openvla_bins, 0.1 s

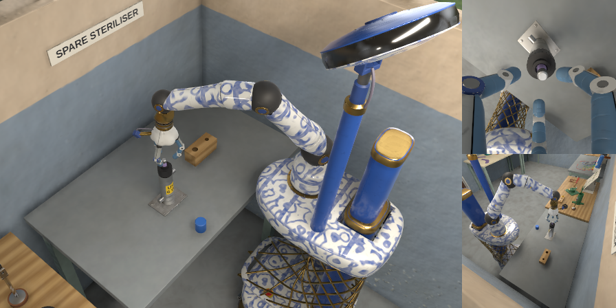R -230 7 1621, -9 68 73, 36 -67 66, 52, tips 0 -35 147, 29 17 146, -29 17 146. Base. Camera 1462, 4 -68 -73

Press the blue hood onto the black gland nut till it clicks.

134 129 123 130 114 126 114 128 128 128 128 128 128 128 128 128 128 128 128
